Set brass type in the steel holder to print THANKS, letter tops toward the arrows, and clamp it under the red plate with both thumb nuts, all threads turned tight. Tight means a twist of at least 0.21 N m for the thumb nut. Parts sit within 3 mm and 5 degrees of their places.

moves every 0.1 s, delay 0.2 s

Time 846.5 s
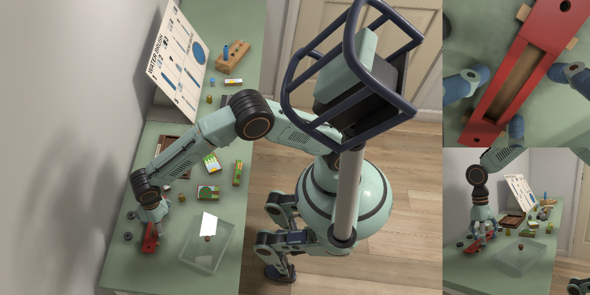C556 R445809386499600502599501486064t500464648i536521647m464521647e516704411

Rt500506500
Rt500506499m500499500
Rt500507499i499498500m499498500
Ri499497500m499497500
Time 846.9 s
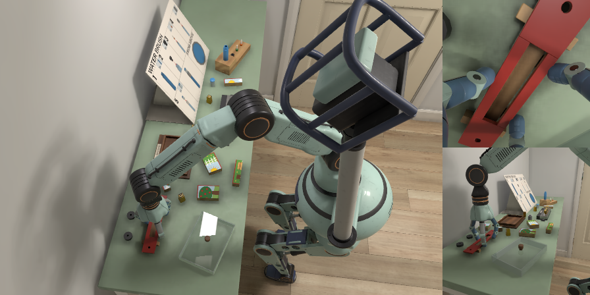C556 R445809386499600502599501486061t500469649i536522647m464522647e516704411

Ri499495500m499495500
Ri498494499m500494500
R500499500i498493499m501494500
R500492500
R500482500500501500500
R503472505500507502500
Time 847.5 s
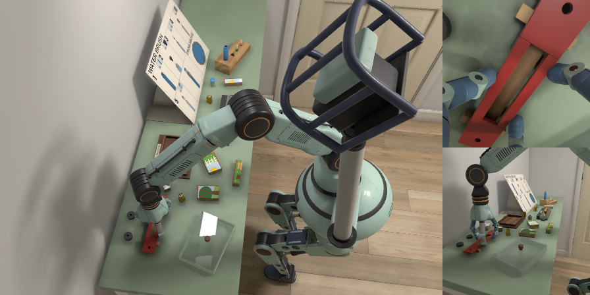C556 R445807386499600502599501486060t500469649i536521647m464521647e517703411

R507464512499515504500
R514463524496522507500
R519467535494527510500
R523473541494530512500
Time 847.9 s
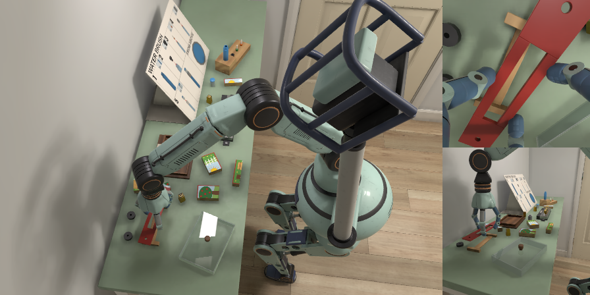C556 R448794392493600500594507466060t500469649i536520647m464520647e526693416

R524479542494531511500
R524483542493532509500
R525486544492534507500
R525489545492536504500
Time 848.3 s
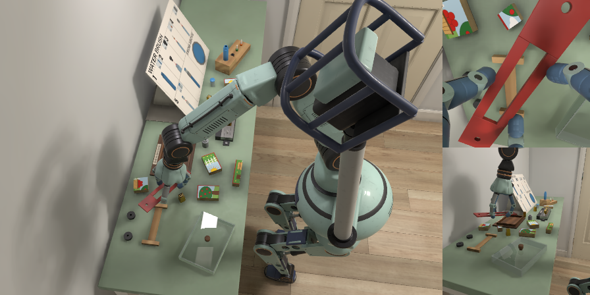C556 R458784409475597497566515427060t500469649i536520647m464520647e545678427

R525491545493537500500
R524493545493537498500
R523495544493537499500
R523496544493537499500
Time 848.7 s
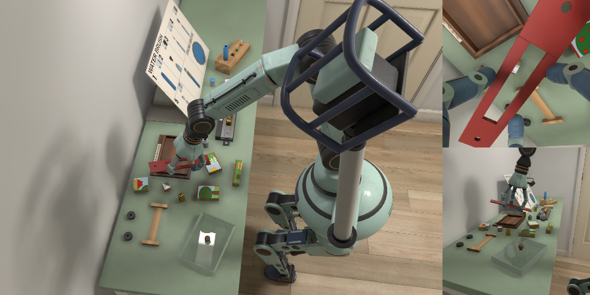C556 R469780429472596500517506402060t500469649i536520647m464520647e559673432

R524497543493537499500
R524499544493537500500
R524500544493537500500
R524501545494537500500
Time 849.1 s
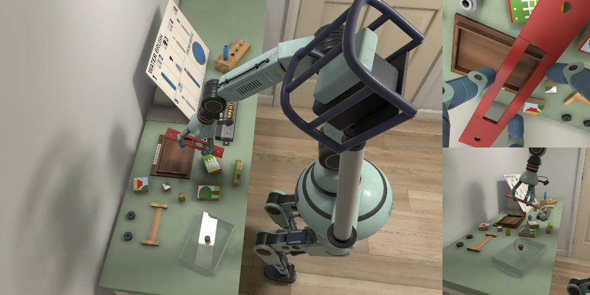C556 R480779448473596505462494408060t500469649i536520647m464520647e567671433

R524503546494537500500
R525505546494536498500
R524507546493535495500
R523509545493533492500
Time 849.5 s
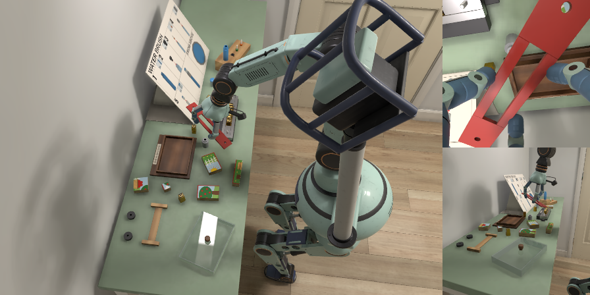C556 R491780467476597508420485442060t500469649i536520647m464520647e570670433

R522512544492531489500
R521517543492528489500
R520521541492526489500
R516525532494522492500
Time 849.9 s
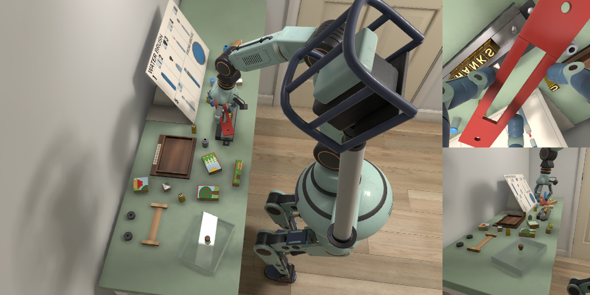C556 R501786486492600503401493487060t500468649i536520647m464520647e561673440

R510528520497517495500
R505524510499509497500
R502516503501503499500
R500508500
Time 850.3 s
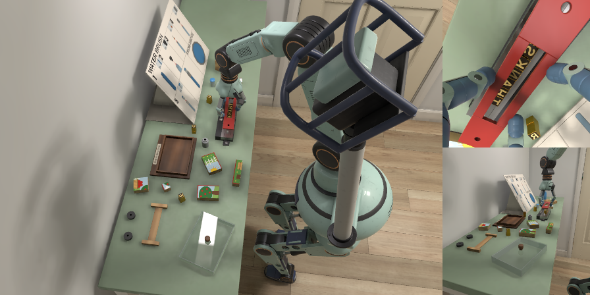C556 R507796495501600497401501513060t500468649i536520647m464520647e553679450

R500503499
hold
hold
hold
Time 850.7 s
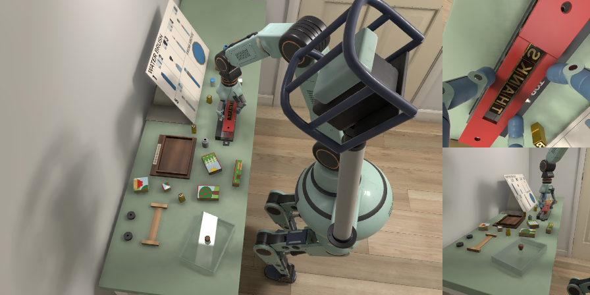C556 R507799495501600498401501513060t500468649i536520647m464520647e552679451

R499501500
R498504500500500499500
R497505500501500498500
R498505500
R500505500
R501506500
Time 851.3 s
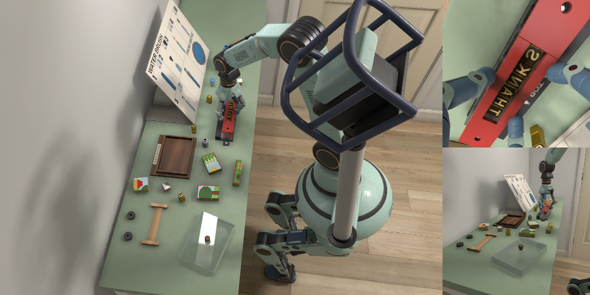C556 R506800495503600499401503513060t500468649i536520647m464520647e550680452

R500506500
R500505500
R500505500
R500505500
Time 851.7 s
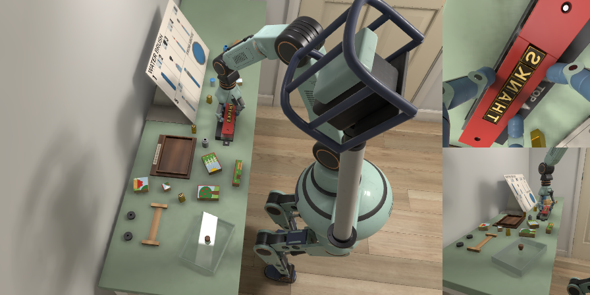C556 R506803495503600499401503513060t500468649i536520647m464520647e549681453

R500505500
hold
R500499499i500501500m500498500
hold
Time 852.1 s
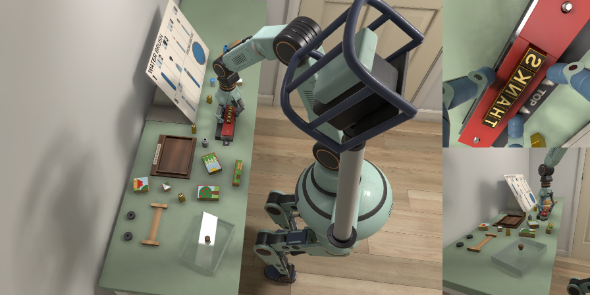C556 R506804496502600499401502513060t500468649i536520646m464520647e548681453

R500500500m501497500
hold
Ri501497501
Ri501496501
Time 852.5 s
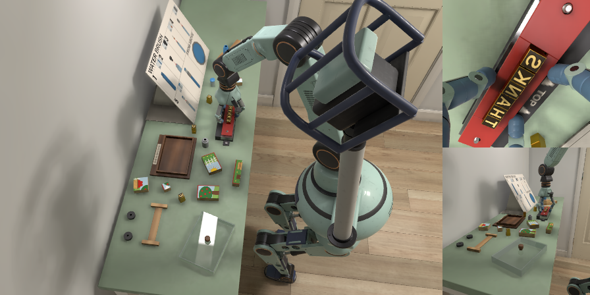C556 R506804495503600499401503513061t500469649i536522647m464521647e548681453

Rt500496499i506501500m495503500
Rt500497499i504501499
Rt500497499i503502499m494503500
Rt500495499i501502499m494503500
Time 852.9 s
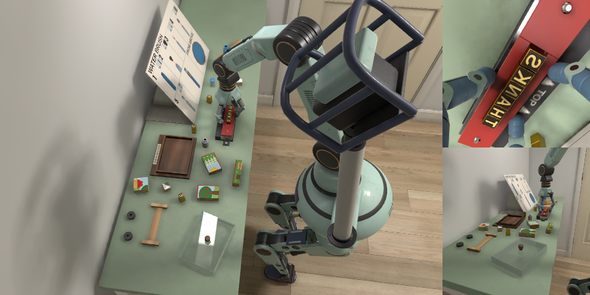C556 R506804495503600499401503513066t500467648i539522647m462522647e548681453

Rt500493500i500502500m496502500
Rt500492500i499501500m499501500
Rt500492500m503499500
Rt500494500m505498500
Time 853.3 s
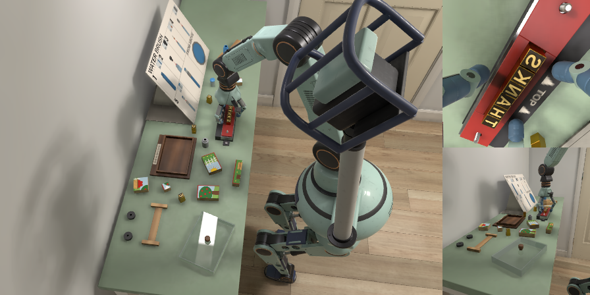C556 R506804495503600499401503513075t500460648i540524646m457525647e548681453

hold
Rm505497500
Rm502498500
hold
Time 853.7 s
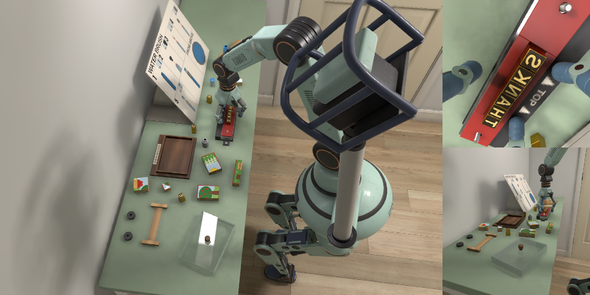C556 R506804495503600499401503513075t500454648i539524646m462522647e548681453

Rm499500500
R500496500t500513498i491493500m510494499
R500488499500499501500
R498481494502494504500t500509499i490493500m506497500
R495479485504488507500t500505500i496497500m504498500
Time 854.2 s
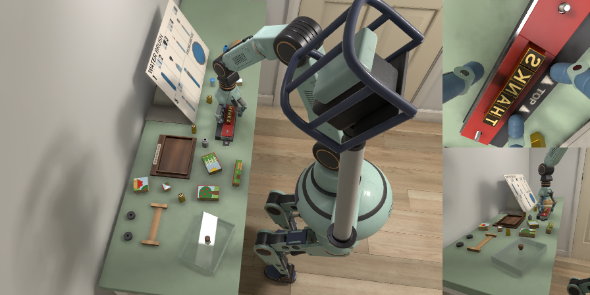C556 R506802495502600499401502513059t500463647i534520647m469518646e550680452

R489480474506482510500t500501500i500499500m501500500
R482483464508477513500t500504499i496497499m506496499
R475489457509474513500t500501500i499500500m500499500
R470496453509473512500t500504499i495497499m504497499
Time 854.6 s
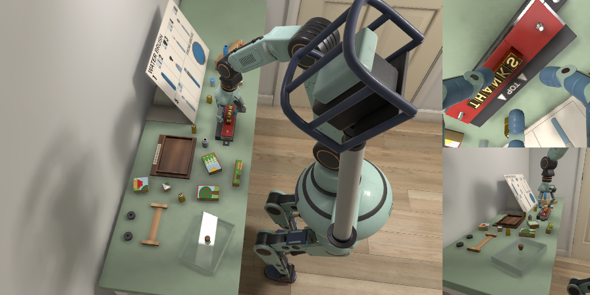C556 R501794485487599507402488486050t500468646i530517646m472517646e559674441

R465501451509472511500t500499500i500500501m499501500
R462502451508472509500
R460501450507472506500t500498501m498501501
R459500450506471504500
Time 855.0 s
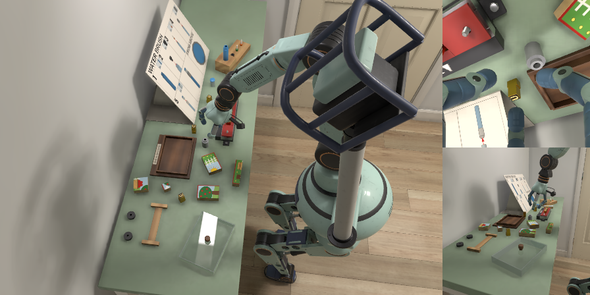C556 R486793465468594512418479446047t500469646i527516647m474515646e562672436

R459498451506472503500
R459498451506472501500
R459499450506472500500
R459499451507472500500
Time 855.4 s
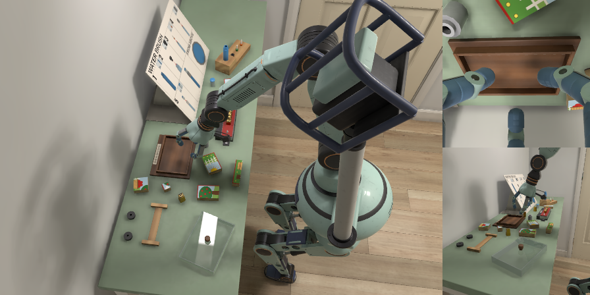C556 R468792444461592506448484416049t500468647i528516647m472516647e554675434

R458498452507473499500
R458498451507473496500
R458500451507472492500
R458502453507473489500
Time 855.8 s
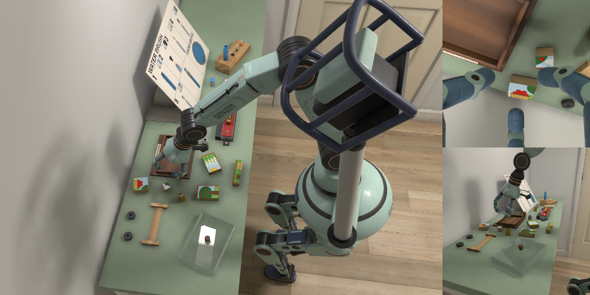C556 R450791423463593501486495401049t500468647i528516647m472516647e541681430

R459506454507474487500
R462513458506476485500
R468518464504480486500
R475521472502484490500
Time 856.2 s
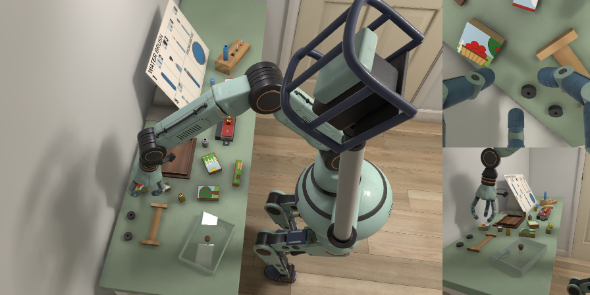C556 R432793404483599500525504403049t500468647i528516647m472516647e520698420

R482519481502489493500
R488515488501493496500
R493510493500496498500
hold
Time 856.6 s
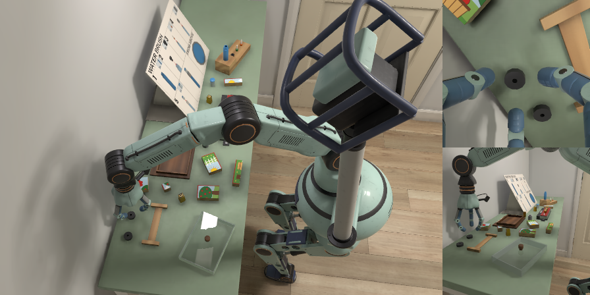C556 R424801394496600501543503410049t500468647i528516647m472516647e508716414

hold
hold
R500500500
R500501500t500506500i495497500m505497500
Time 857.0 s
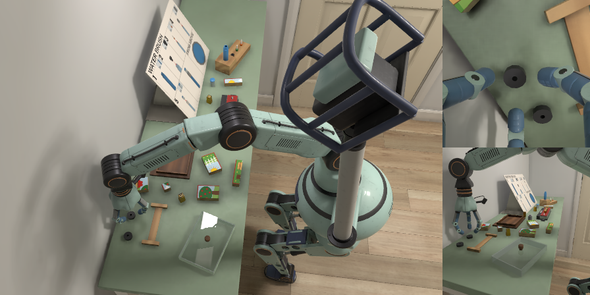C556 R424802394497600501544502410049t500468647i528516647m472516647e507718413

R500506500
R499511500t500506500i495497500m505497500
R498514500t500506500i494497500m505497500
R499514499501499501500t500505500i495497500m505497500
R500511499t500506500i494497500m505497500
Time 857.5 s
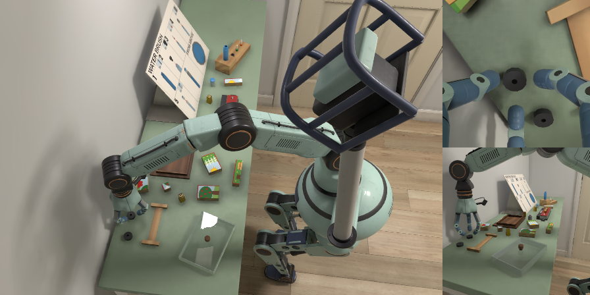C556 R423806394497600501544502410037t500474647i523513647m477513647e506720413

R500506500500500500500t500506500i494497500m505497500
R500503501t500500499i494497500m505497500
Rt500501499i498499499m502499499
Rt500504498i494496497m506497497
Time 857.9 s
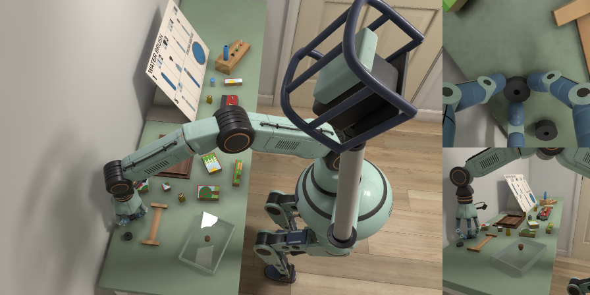C556 R423810394496600502545503411024t500481647i517510648m482510647e505721413

R499501500t500509497i490494494m510495494
Rt500507498i491495496m509496496
hold
hold
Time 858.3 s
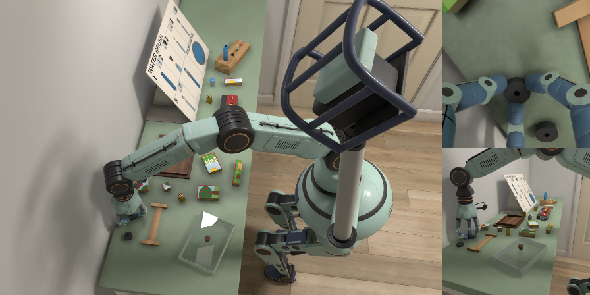C556 R423810394496600502545503411022t500481646i516509647m483509646e505721413

Ri491496496
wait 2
R500491500
R501481500500500501500
R504471504499500503500
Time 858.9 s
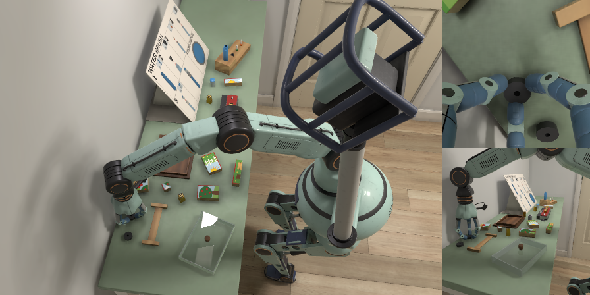C556 R423809394496600502545503411022t500481646i516510647m483509646e506720413

R509465510498499506500
R518463519498498512500
R528466527497498517500
R536470534497497519500
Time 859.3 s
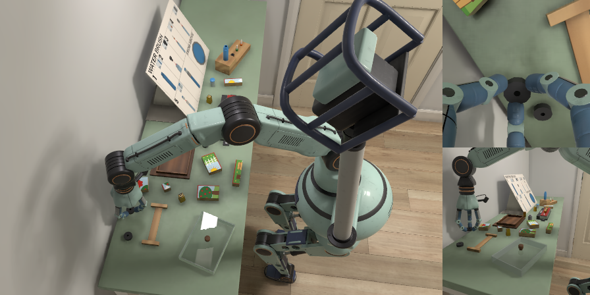C556 R426797397489599500545505411022t500482646i516510647m483509646e515704417

R539477538499497519500t500507497i489495495m510495496
R541482540501498514500
R542486541503498507500
R542490543504498502500t500508496i489494494m511495495
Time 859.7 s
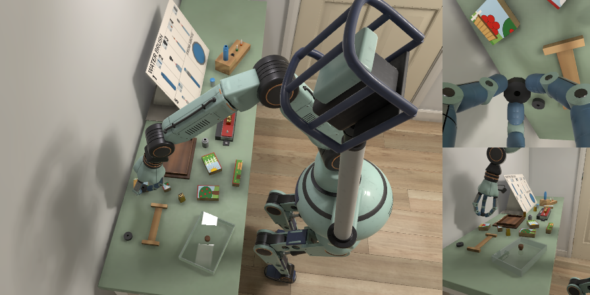C556 R440785411461592496546516413022t500482646i516510647m482509647e540681427

R541493543505498499500i488494494m512495494
R541495542506498498500
R542497543506498497500
R542499543506498497500m511495495
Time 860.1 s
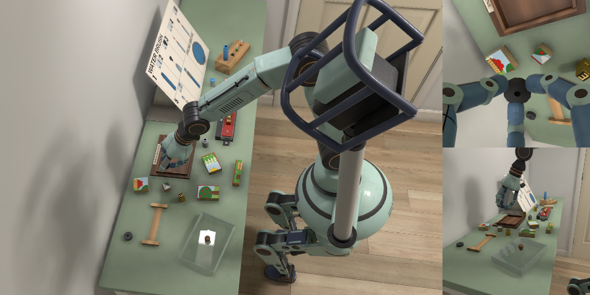C556 R459780430458591500548523415022t500482646i516510647m483510647e558673432

R541501543506498496500
R541504543506499494500
R540507543505499491500
R539510542502498486500
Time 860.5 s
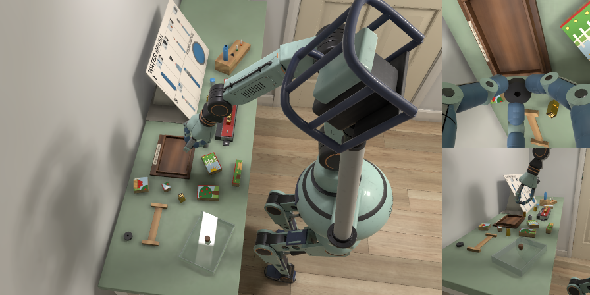C556 R478780448461592507551528419022t500482646i516510647m483510646e571670432

R538513542499498481500
R534518539496498480500
R530523535495498482500
R522526525496499487500
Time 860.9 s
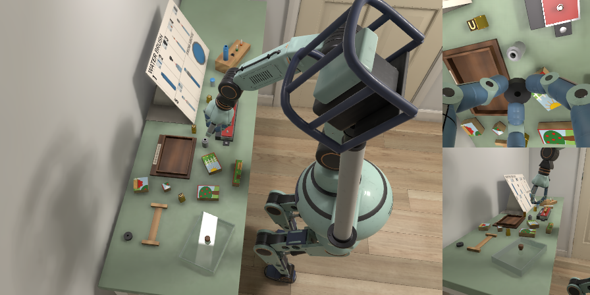C556 R495785466480598506559517421022t500482646i516510647m483510646e568671434

R514528515498499492500
R506523507
R502516502500500499500
R500508500
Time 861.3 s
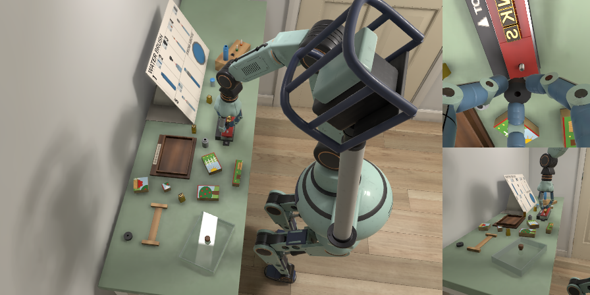C556 R504796475495600501562503422022t500482646i516510647m483510646e558674440

Ri488495494
hold
hold
R501501500
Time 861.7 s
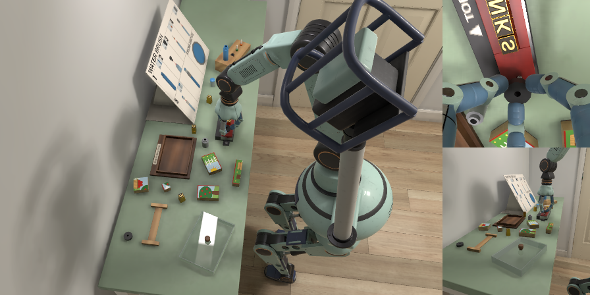C556 R504799475496600501562503422022t500482646i516510647m483510646e557675441

R502503500
R502504501
R500505501
R500506500
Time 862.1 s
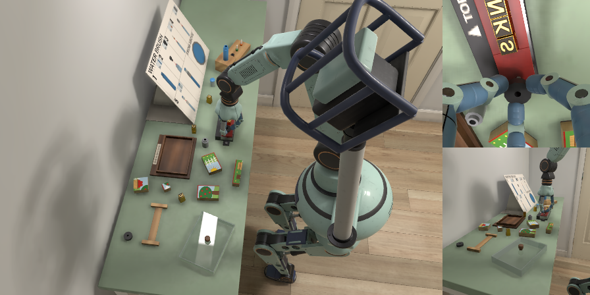C556 R505800475496600501562503422022t500483646i516511647m483510646e557675441

R500506500
R500506500t500508497m512496496
R500505500
R500500500
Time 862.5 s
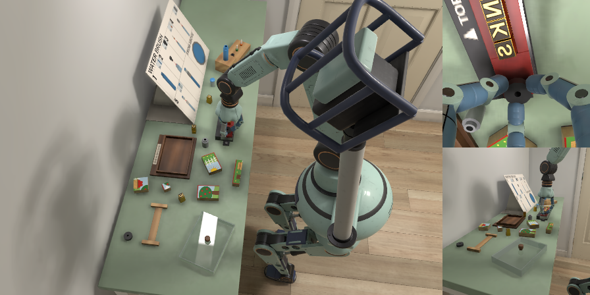C556 R505802475496600501562503421022t500482646i516510646m482510646e555676443

hold
hold
hold
hold
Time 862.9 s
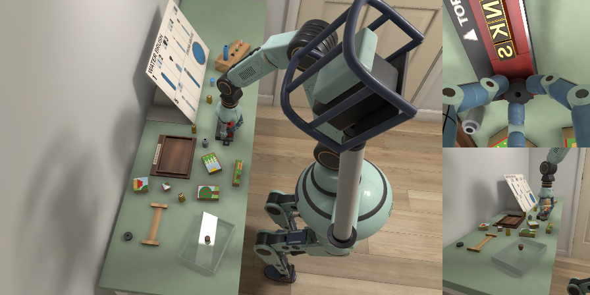C556 R505802475496600501562503421022t500483646i516511646m482510647e555676442

hold
R501500500500524500500i489495495m512496494
R501500500500549500500
R501500500500559500500
R501500500500558500500
R501500499500559500500
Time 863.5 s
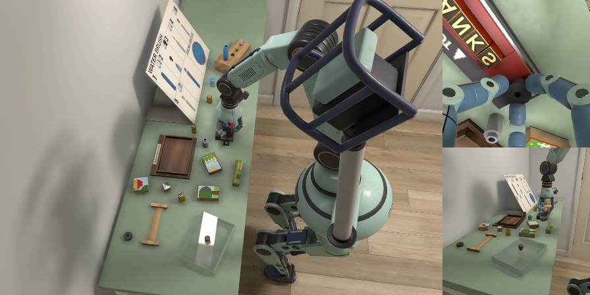C556 R505802475497600503509503400022t500483646i516510646m483512646e555675442

R501500499500559500500i488497495m511493495
R501500499500559500500
R501500499500558500500i487498495
R501501499500559500500
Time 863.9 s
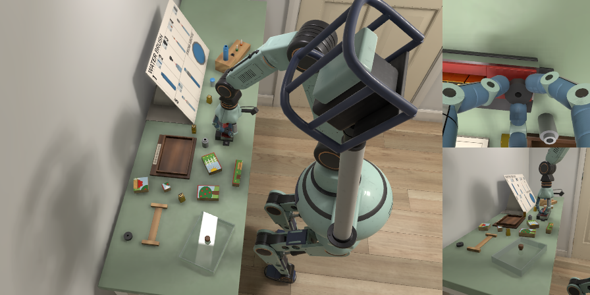C556 R505802475500600504429503430022t500484646i516510646m483512647e555676442

R500501499500560500500
R500500500500559500500
R500501500500560500500
R500501500500559500500i487497495m511491495
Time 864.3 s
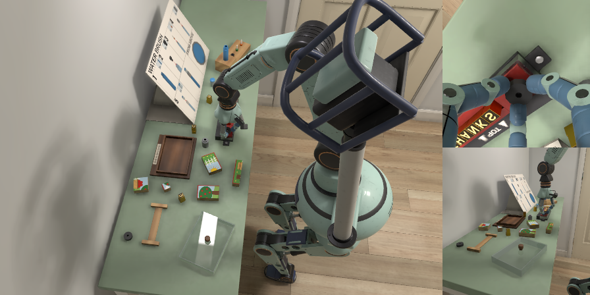C556 R506802474503600503401503511022t500484646i516511647m483512647e554676442

R500501500500559500500
R500501500500559500500
R500501500500558500500
R500501501500559500500
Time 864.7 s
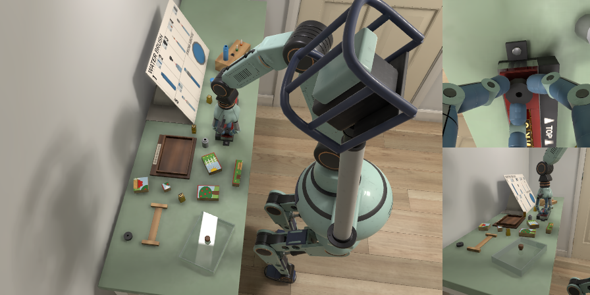C556 R505802474504600500446503584022t500484646i516511647m483512647e553677443

R501501501500559500500
R501501501500559500500
R501501501500559500500
R501501500500560500500
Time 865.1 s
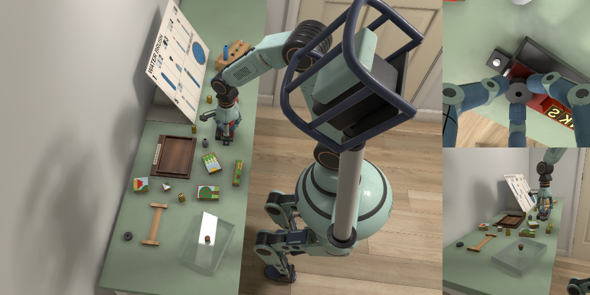C556 R504802474502600497530503595022t500483646i517511647m484511647e553677444

R501501500500560500500
R501501501500559500500
R502501501500559500500
R502501500500560500500t500508496i486498494m510493495
